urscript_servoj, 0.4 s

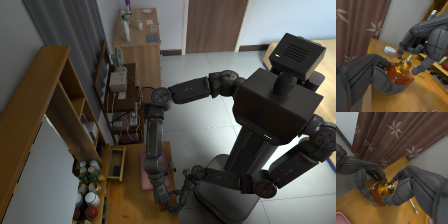R joints 80 41 -106 82 106 -35 -35, 562 -139 841, 0 -2 -100, 43 90 -2, 26, tips 14 12 104, 12 65 105, 5 37 57, -8 35 50, -18 34 45. L joints 31 -6 -74 63 -46 -65 168, 549 -131 792, 72 -57 -41, -62 -78 -1, 53, tips 16 -9 105, 17 -76 107, 4 -74 106, -10 -75 102, -23 -72 92. Torso joints 728. Base. Camera 771 92 1805, -47 -46 -75, -70 72 0
servoj([1.3961, 0.7088, -1.8434, 1.4282, 1.8539, -0.6085, -0.6144]) # right
rq_move(172) # right
set_thumb([0.014, 0.012, 0.104]) # right
set_index([0.012, 0.065, 0.105]) # right
set_middle([0.005, 0.037, 0.057]) # right
set_ring([-0.008, 0.035, 0.050]) # right
set_little([-0.018, 0.034, 0.045]) # right
servoj([0.5356, -0.1106, -1.2910, 1.0929, -0.8057, -1.1377, 2.9393]) # left
rq_move(87) # left
set_thumb([0.016, -0.009, 0.105]) # left
set_index([0.017, -0.076, 0.107]) # left
set_middle([0.004, -0.074, 0.106]) # left
set_ring([-0.010, -0.075, 0.102]) # left
set_little([-0.023, -0.072, 0.092]) # left
set_torso([0.728])
set_base([0.000, 0.000, 0.0000])

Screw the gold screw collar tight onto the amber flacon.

servoj([1.2817, 0.4903, -1.6053, 0.9683, 2.1132, -1.2292, -1.5813]) # right
rq_move(175) # right
set_thumb([0.012, 0.013, 0.104]) # right
set_middle([0.005, 0.036, 0.062]) # right
set_ring([-0.008, 0.034, 0.055]) # right
set_little([-0.018, 0.033, 0.048]) # right
servoj([0.5364, -0.1144, -1.2916, 1.0834, -0.8082, -1.1379, 2.9431]) # left
rq_move(135) # left
set_thumb([0.014, -0.035, 0.100]) # left
set_index([0.017, -0.068, 0.108]) # left
set_middle([0.004, -0.061, 0.104]) # left
set_ring([-0.010, -0.072, 0.103]) # left
set_little([-0.024, -0.073, 0.092]) # left
